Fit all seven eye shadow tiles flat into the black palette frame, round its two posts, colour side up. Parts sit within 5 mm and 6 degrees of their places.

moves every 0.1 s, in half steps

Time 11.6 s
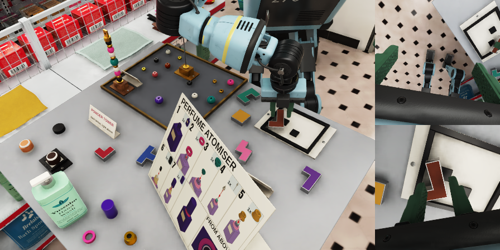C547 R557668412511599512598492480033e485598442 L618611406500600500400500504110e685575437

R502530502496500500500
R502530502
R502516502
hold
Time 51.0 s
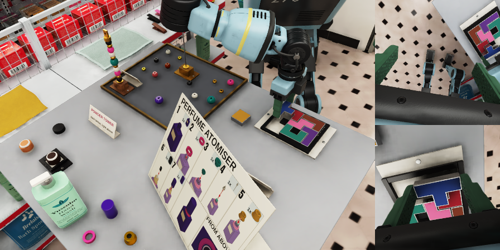C547 R560670420500600500567500574065e489595440 L618611406500600500400500504110e685575437

R500516500
R500520500
R500518500
R500510500
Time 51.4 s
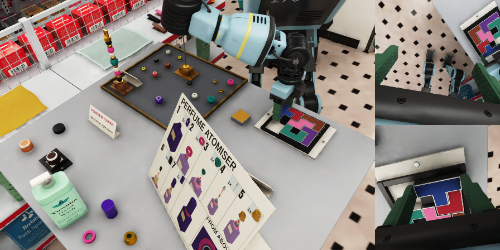C547 R561674420500600500566499575065e489597440 L618611406500600500400500504110e685575437

R498506500500500500511
hold
hold
hold
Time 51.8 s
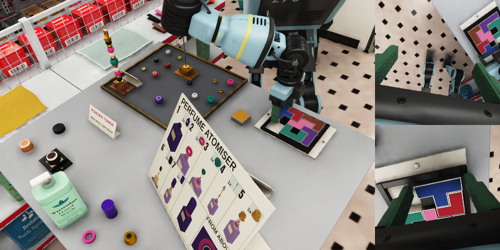C547 R560675420500600500566500575076e489597440 L618611406500600500400500504110e685575437

hold
hold
R500484500
R498470500500500500480
R488470497500502502500
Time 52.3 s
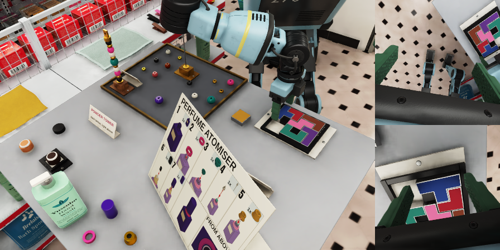C547 R560671420500600500566500575068e488596440 L618611406500600500400500504110e685575437

R472480496e477480511
R438486494500504500500e448482527
R408490491500506500500e427488542
R396500490500508500500e421496551
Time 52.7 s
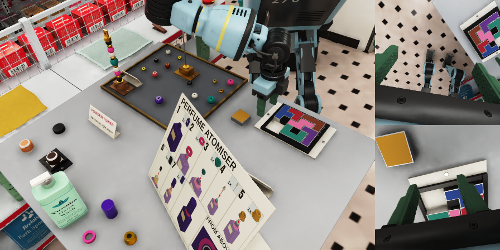C547 R545668419500600500569500572056e479592446 L618611406500600500400500504110e685575437

R400508490500508500500e429502552
R426514494500506500500e454506537
R456516495
R480510497
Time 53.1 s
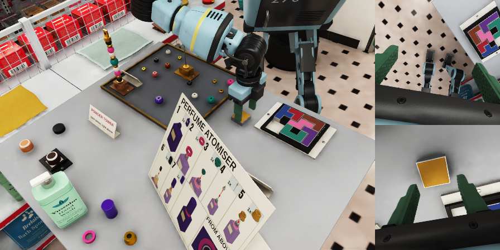C547 R531671417500600500571500570056e468593454 L618611406500600500400500504110e685575437

hold
hold
hold
R500516500
R500530500500502500500
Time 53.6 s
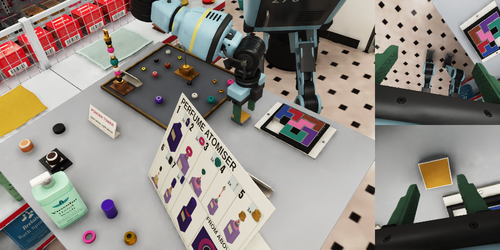C547 R531672417500600500571500570056e467594454 L618611406500600500400500504110e685575437

R500526502
R500512500
hold
hold
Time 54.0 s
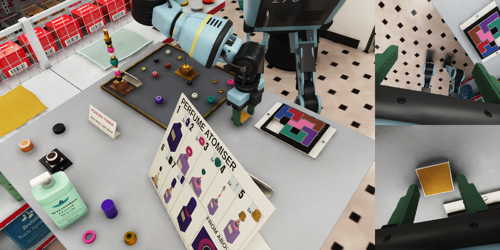C547 R531676417500600500572500569056e468596454 L618611406500600500400500504110e685575437

R500500500500500500475
hold
hold
hold
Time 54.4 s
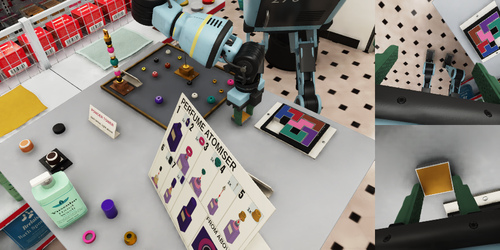C547 R531676417500600500572500569043e468596454 L618611406500600500400500504110e685575437

hold
hold
R500482500
R508464496500498500500
R545454479500496500500
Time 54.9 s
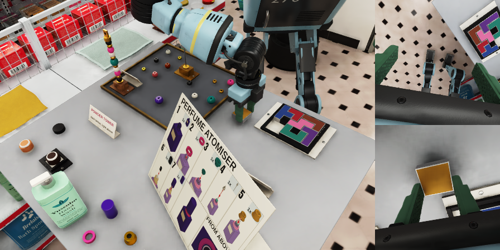C547 R533671417500600500571500570043e468595454 L618611406500600500400500504110e685575437

R589458459500492500500e576478442
R613480449500490502500e602490430
R609506450500490500500e602508440
R568516470
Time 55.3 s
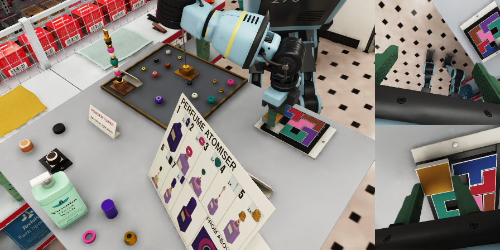C547 R555668407500600501566500575043e486593441 L618611406500600500400500504110e685575437

R523512487
R500506498
hold
hold
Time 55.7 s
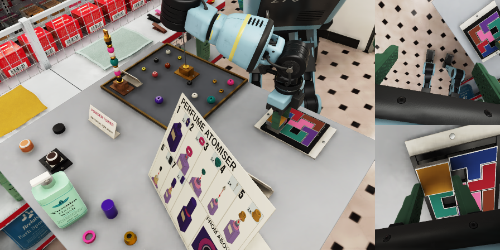C547 R555669406500600500567500575043e489594440 L618611406500600500400500504110e685575437

hold
R500502500
R500506500
R500512500
R500518500
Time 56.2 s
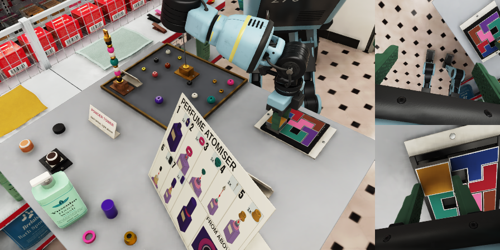C547 R555670406500600500567500575043e489595440 L618611406500600500400500504110e685575437

R500520502
R500516502
R500510500
R500506498500498500511
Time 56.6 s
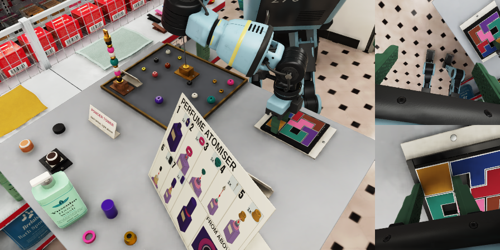C547 R556674406500600500567500575043e490597440 L618611406500600500400500504110e685575437

hold
R500500500500500500500
R500500502
hold
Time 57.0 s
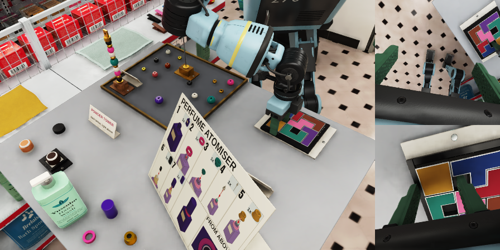C547 R556674406500600500566500575054e490597440 L618611406500600500400500504110e685575437

hold
hold
R500486500
R500466500500500500521
